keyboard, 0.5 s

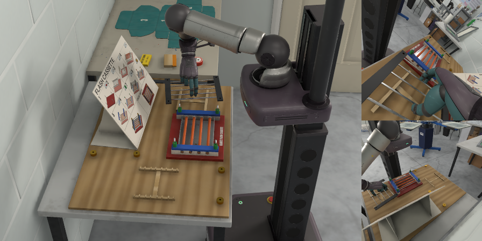R 34 1255 1765, -1 100 1, 5 1 -100, 63, tips 15 8 125, 24 86 125, 7 86 125, -10 41 57, -22 41 52. Base. Camera 1345, -1 63 78, 100 1 0

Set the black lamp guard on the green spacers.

> d2 r32 s42 q19 x15 thumb -1 1 -1 ring 0 1 -1
